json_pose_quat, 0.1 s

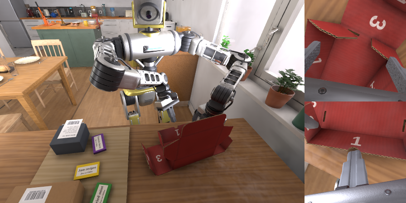R 321 13 87, 46 18 -87, 30 -95 -4, 0. L 434 105 78, -7 -8 -99, 99 13 -8, 110. Base. Camera 738 -285 564, -74 32 -59, 39 92 1
{"right": {"position": [0.321, 0.013, 0.087], "rotation": [0.056, -0.956, -0.142, -0.250], "gripper": 0.000}, "left": {"position": [0.434, 0.105, 0.078], "rotation": [0.003, -0.657, -0.752, 0.053], "gripper": 0.110}, "base": [0.000, 0.000, 0.000]}

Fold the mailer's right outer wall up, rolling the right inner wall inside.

{"right": {"position": [0.306, 0.037, 0.075], "rotation": [0.069, -0.931, -0.183, -0.308]}, "left": {"position": [0.427, 0.107, 0.064], "rotation": [0.030, -0.655, -0.752, 0.074]}}
